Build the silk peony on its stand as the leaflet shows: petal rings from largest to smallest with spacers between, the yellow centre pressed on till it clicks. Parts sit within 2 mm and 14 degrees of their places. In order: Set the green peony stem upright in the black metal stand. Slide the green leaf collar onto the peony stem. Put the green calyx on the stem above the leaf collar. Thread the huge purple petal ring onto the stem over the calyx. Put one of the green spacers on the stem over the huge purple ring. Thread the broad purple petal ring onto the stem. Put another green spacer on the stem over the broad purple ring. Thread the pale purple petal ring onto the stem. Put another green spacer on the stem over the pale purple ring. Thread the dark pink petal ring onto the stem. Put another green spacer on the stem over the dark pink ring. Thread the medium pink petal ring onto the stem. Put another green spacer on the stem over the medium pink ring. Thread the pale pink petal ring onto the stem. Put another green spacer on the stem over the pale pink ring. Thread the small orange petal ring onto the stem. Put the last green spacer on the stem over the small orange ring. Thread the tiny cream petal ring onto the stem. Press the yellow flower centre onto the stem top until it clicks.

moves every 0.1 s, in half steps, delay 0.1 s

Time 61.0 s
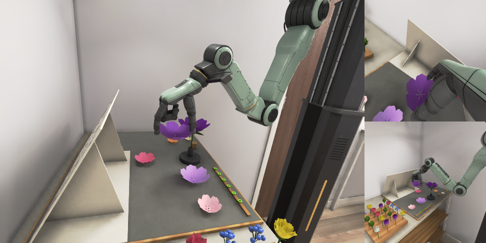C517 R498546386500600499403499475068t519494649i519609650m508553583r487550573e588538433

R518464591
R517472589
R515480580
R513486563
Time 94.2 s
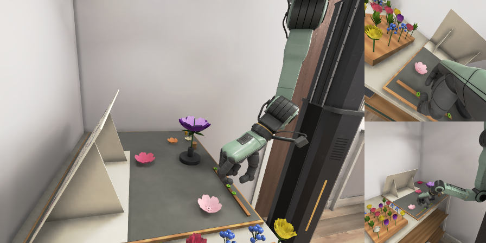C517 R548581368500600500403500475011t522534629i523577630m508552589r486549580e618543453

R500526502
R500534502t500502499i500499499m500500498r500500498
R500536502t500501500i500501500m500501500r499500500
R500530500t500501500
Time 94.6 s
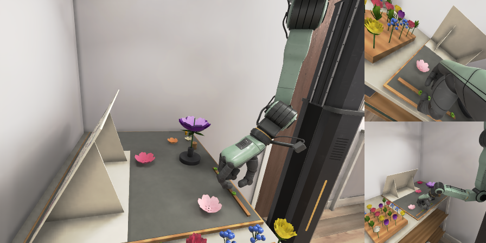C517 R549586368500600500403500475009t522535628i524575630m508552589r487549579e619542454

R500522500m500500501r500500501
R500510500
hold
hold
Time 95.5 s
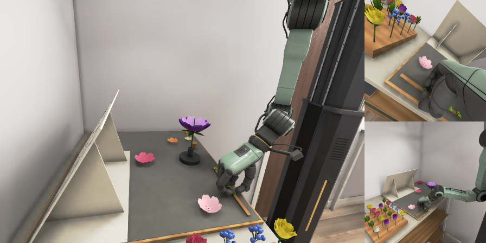C517 R549591368500600500403500475004t522540628i524573631m508552589r487549580e619542455

Ri501495500
Rt500503500i500495500
Rt500504500i500495500
Rt500500499i500499500
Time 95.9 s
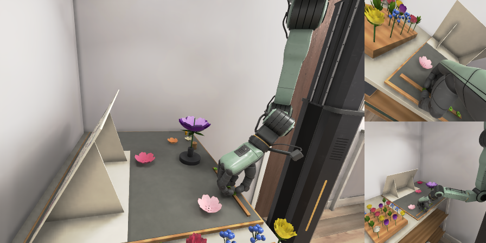C517 R549591368500600500403500475000t522541629i525567631m508552589r487549580e619542455

Rt500501499i500499499m500500498r500500498
Rm500500497r500500497
R500500500t500503500i500498499m500500497
R500498500m500500498r500500498
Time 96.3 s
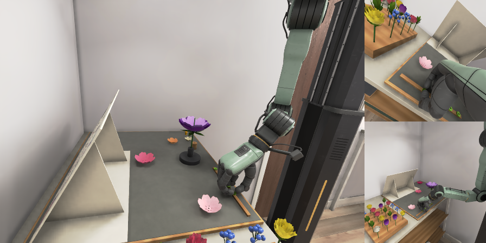C517 R549591368500600500403500475000t522541629i525567631m508552588r487549578e619542455

R500496500
R500488500
R500474500
R497460505
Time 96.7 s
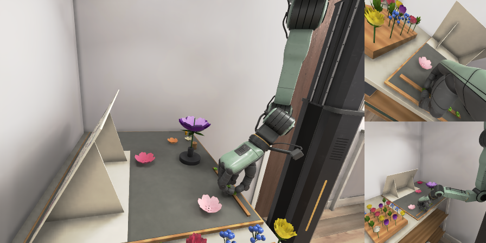C517 R549590368500600500403500475000t522542629i525567631m508552586r487549576e619542455

R488446516
R478436532
R470430546
R463428557
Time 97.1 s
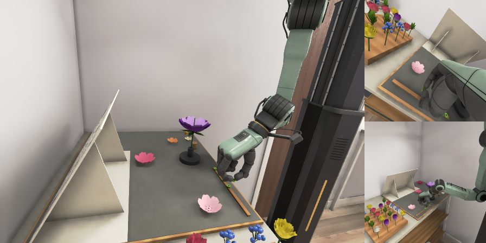C517 R546578372500600499403500474000t522542629i525567631m508552586r487549576e619542454

R461426558
R458428560
R458430562
R457434565
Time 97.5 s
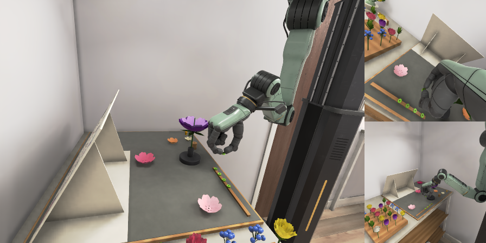C517 R537562385500600499403500474000t522542629i525567631m508552586r487549576e619542453

R456440569
R455446571
R452448575
R452456575
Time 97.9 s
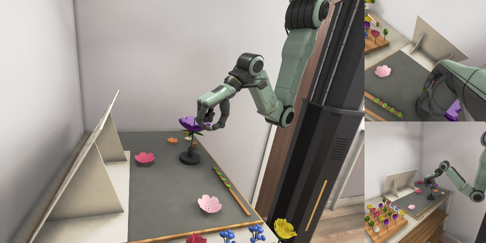C517 R528549400500600499403500474000t522542629i525567631m508552586r487549576e615543448

R455466571
R462474561
R472480545
R483488527
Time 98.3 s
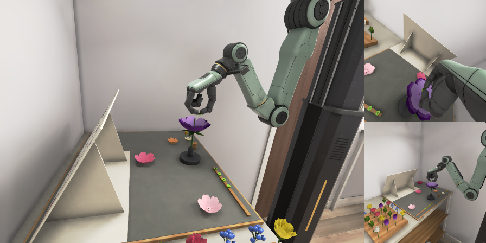C517 R518541415501600499403500474000t522542629i525567631m508552586r487549576e606542446

R493496513
R498500501
hold
hold
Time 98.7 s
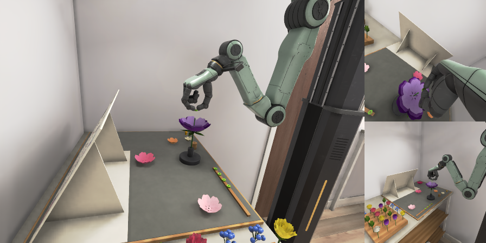C517 R516539419500600500403500474000t522542629i525567631m508552586r487549576e603542445

R500512498
R501524496
R501526496
R500520498
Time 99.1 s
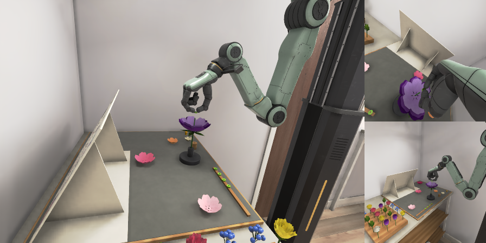C517 R516542418501600500403500475000t522542629i525567631m508552586r487549576e605542446

R500516498
R500510500
R500508500
R500508502
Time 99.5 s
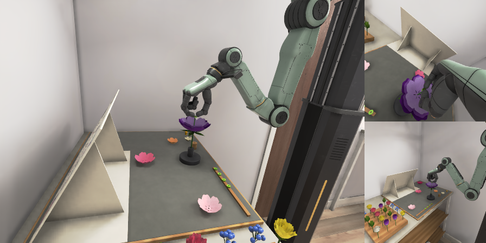C517 R516545418500600500403500475000t522542629i525567631m508552586r487549576e608542446

R500506500
R500506500
hold
hold
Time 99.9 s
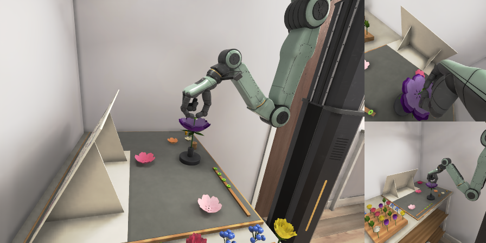C517 R516547418500600500403500475000t522542629i525567631m508552586r487549576e609543447

hold
R500510502
R499520504
R499520504
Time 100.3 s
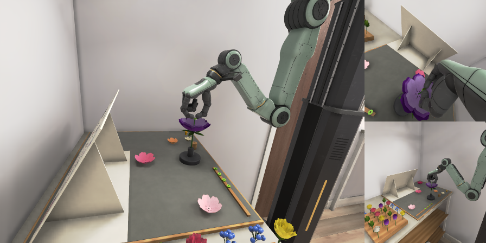C517 R516548418500600500403500475000t522542629i525567631m508552586r487549576e610543447

R501516502m500500499r500500499
R502510500t500501500i500499500r500500499
R500504500t500499500i500501500m500500501r500500501
Rm500500501r500500501
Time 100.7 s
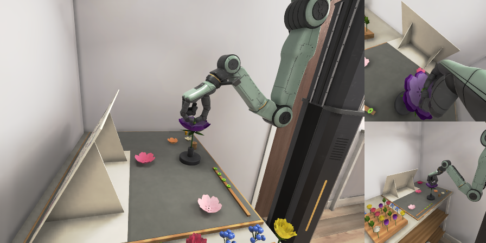C517 R516552419500600500403500475000t522542629i525567631m508553585r487549575e613543448

Rt500498500i500502500
Rt500497500i499506500m500500501r500500501
Rt500498499m500500502r500500502
Rt500500499m500500502r500500503
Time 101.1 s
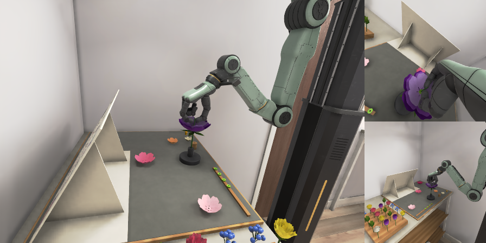C517 R516552419500600500403500475002t522540630i524569631m508553586r487549576e613543448

R500498500m500500502
R500486500
R500474500t500501500i500499499
R500460500m500500501
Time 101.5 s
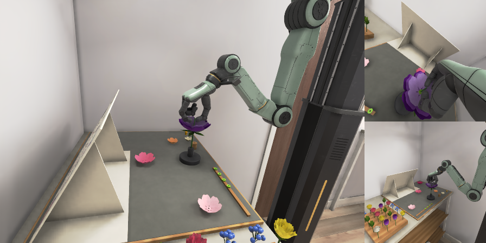C517 R516550419500600500403500475004t522540629i524573631m508552589r487549579e612543447

R500452500
R500456500
R500466500
R500480500
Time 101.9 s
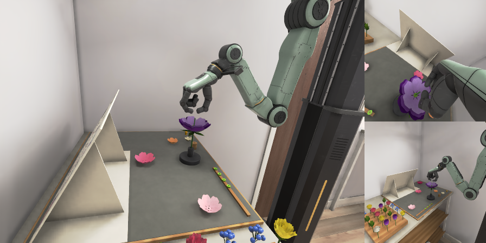C517 R516541419500600500403500475003t522540629i524572630m508552589r487549579e605542446

hold
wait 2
Rt500499502i499502503
Rt501492509i498512513
Rt501477519i496532520
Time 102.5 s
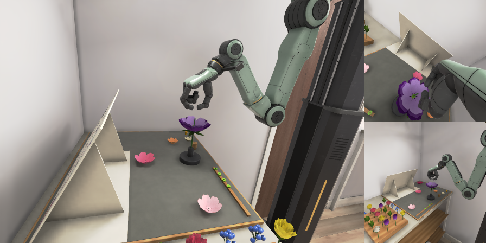C517 R516539419500600500403500475004t522540629i524573631m508552590r487549579e603542445

Rt502460518i496544514
Rt500460510i499537504
Rt498470501i500518499
Rt496485498i500508498
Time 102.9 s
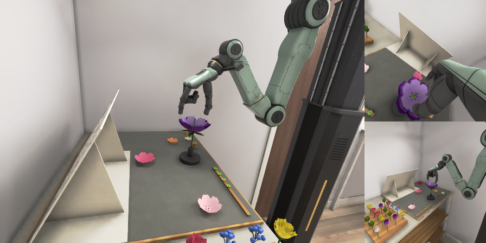C517 R516539419500600500403500475063t524503650i519617650m508552590r487549579e603542445

Rt497493498i500503499
hold
hold
hold
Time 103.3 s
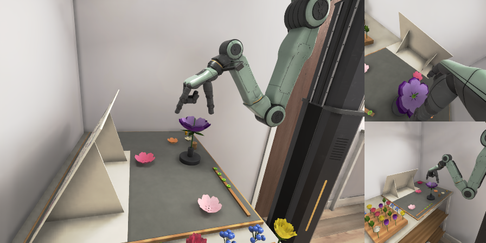C517 R516539419500600500403500475082t520487648i520625648m508552590r487549579e603542445

hold
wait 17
R480496507500496500500t500509502i500491502
R455490515500492500500t500510502i500489502
R430486524500490500500
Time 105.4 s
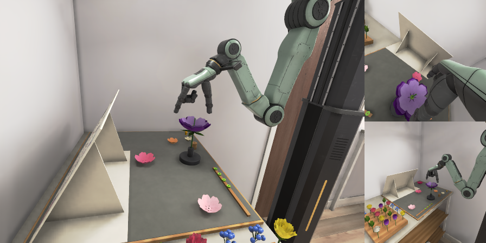C517 R513538420500600500404500473076t520491648i520620649m508552590r487549579e601542445

R414484530500488500500t500505500i500496500
R403482533500486500500t500501500i500498500m500500499
R400478537500484500500t500501500i500498500m500500498r500500498
R398478536501484502500i499500500m499500500r500500501
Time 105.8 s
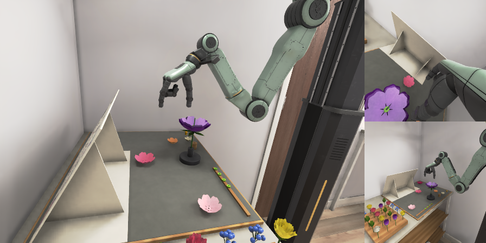C517 R494534426501600500407501463067t520497649i520613650m508552589r487549579e584538446

R396478536501486502500t500502500i500498500m499500500r500500499
R397480534500486502500t499500500i500501500m500500501r500500501
R397478534500484502500t499500500i500499500
R397480534500484502500i500502500
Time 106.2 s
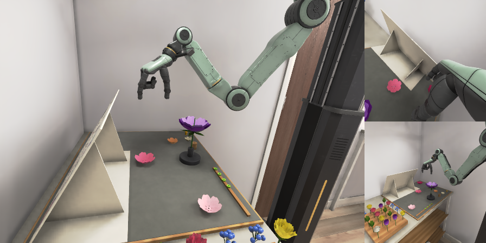C517 R471530434501600500412501452065t520498649i520613650m508552589r487549579e563528450

R397480532500486502500t500501500i500501500
R402480529500486502500
R405482524501486504500
R415484520501486504500
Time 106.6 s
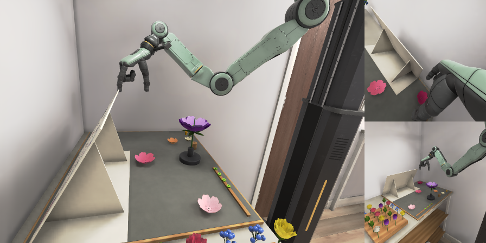C517 R449525441502600500418502442065t519499649i519614650m508552589r487549579e545514455

R422486515500488502500
R426486516500490502500
R435488514501490502500
R443490513501492504500
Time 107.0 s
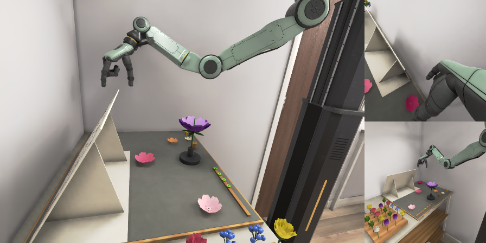C517 R432522445502600500424501435065t519499649i519614650m508552589r487549579e531498459

R448492510499492504500
R451492508500492502500
R457494508501494502500
R463496507501496502500
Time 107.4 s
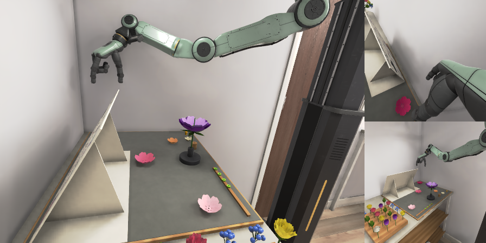C517 R421520448501600500429501430065t519499649i519614650m508552589r487549579e522482461

R474496504500496502500
hold
hold
hold
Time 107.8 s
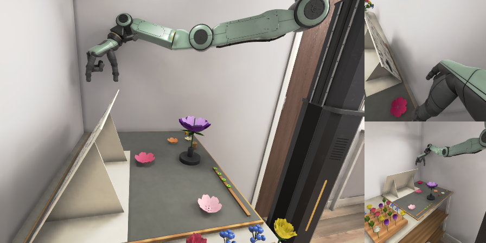C517 R416520449501600500430500428065t519499649i519614650m508552589r487549579e518470462

R499504498
R499510498e500512498
R500520500e500524498
R500530500e500532500
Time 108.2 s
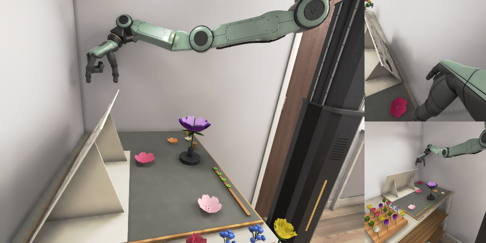C517 R416521448500600500430500428065t519499649i519614650m508552589r487549579e518471462

R500538500e500538500
R500546500e500544500
R500554500e500546500
R500552500e500544500
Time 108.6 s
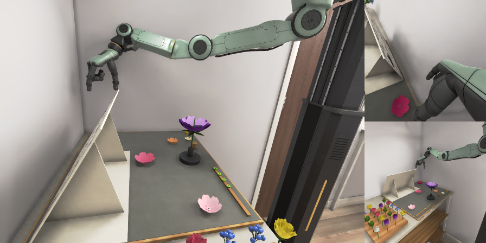C517 R416531448500600500430500428065t519499649i519614650m508552589r487549579e519480462

R500544500e500542500
R500540500e500542500
R502540500e500544500
R502538500e500542500
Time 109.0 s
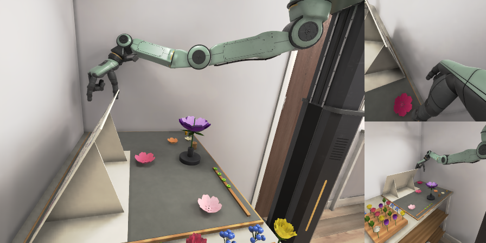C517 R416541448500600500430500428065t519499649i519614650m508552589r487549579e519489462

R500540500e500540500
R500540500e500540500
R500536500e500538500
R500538500e500538500
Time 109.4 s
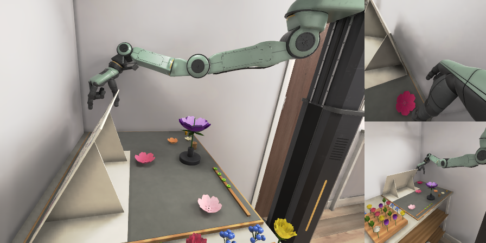C517 R416550448500600500430500428065t519499649i519614650m508552589r487549579e519498462

R500538500e500538500
R500540500e500540500
R500540500e500540500
R500538500e500540500
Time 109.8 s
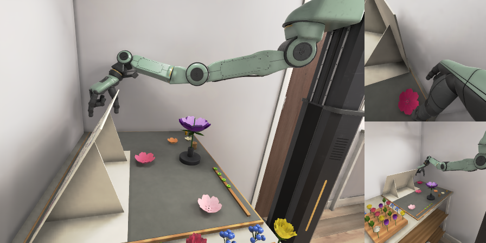C517 R416558448500600500430500428065t519499649i519614650m508552589r487549579e519507462

R500538500e500540500
R500540500e500540500
R500540500e500540500
R500540500e500542500
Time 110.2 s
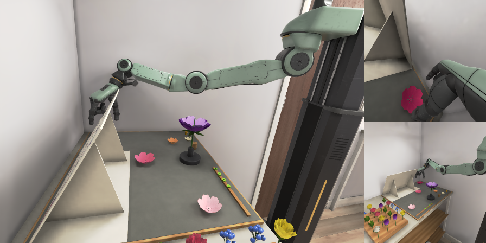C517 R416567448500600500430500428065t519499649i519614650m508552589r487549579e519516462

R500540500e500544500
R500536500e500542500
R500526500e500534500
R500514500e500522500
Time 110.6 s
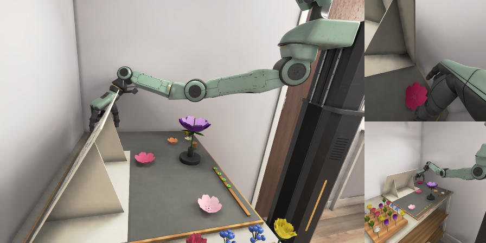C517 R416576448500600500430500428065t519499649i519614650m508552589r487549579e519525462

R500506500
hold
hold
hold
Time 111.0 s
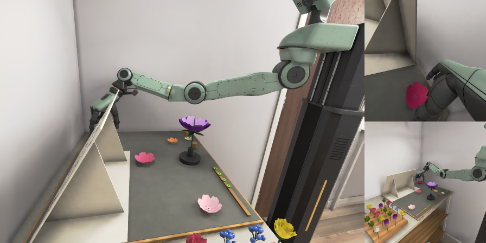C517 R416577448500600500430500428065t519499649i519614650m508552589r487549579e518528462

R502514500500502500500
R502526500500504500500
R502534500
R500534500
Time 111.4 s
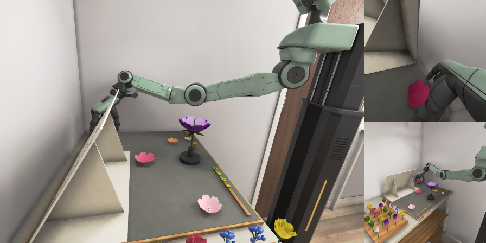C517 R416580449500600500429500430065t519499649i519614650m508552589r487549579e519530462

R500528500
R500518500
hold
hold
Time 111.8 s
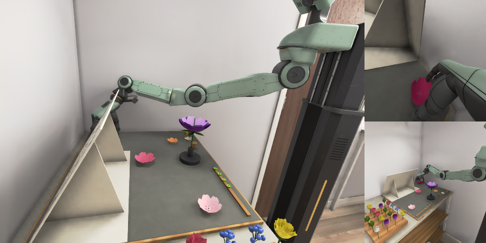C517 R417586449500600500429500430065t519499649i519614650m508552589r487549579e519531462

Ri500499500
Rt500503500i500495500
Rt500507500i500492500
Rt500510500i500490500
Rt500510500i500490500
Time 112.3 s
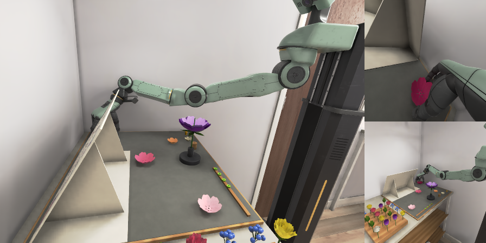C517 R417586449500600500429500430057t520504649i519607650m508552589r487549579e520531462

Rt500509500i500489500
Rt500498500i500500499
Rt500501500i500498500m500500499r500500499
Rm500500496r500500497
